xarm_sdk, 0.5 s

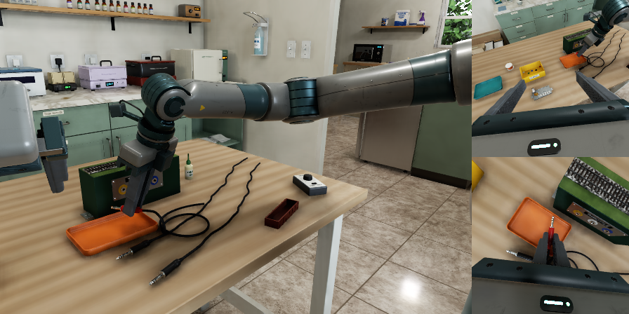R 711 105 53, 36 7 -93, 20 -98 1, 12. L 525 436 254, 72 -40 -56, -47 -88 3, 128. Camera 160 551 391, 52 -80 -31, -83 -55 2
right.set_servo_cartesian([711.0, 104.9, 52.5, 179.6, -21.5, 11.5])
right.set_gripper_position(83)
left.set_servo_cartesian([525.2, 436.3, 253.7, 177.2, -55.7, -25.8])
left.set_gripper_position(850)

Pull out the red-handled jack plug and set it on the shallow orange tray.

right.set_servo_cartesian([711.6, 111.3, 33.7, 180.0, -21.1, 12.8])
right.set_gripper_position(2)
left.set_servo_cartesian([525.0, 436.3, 253.8, 177.3, -55.7, -26.0])
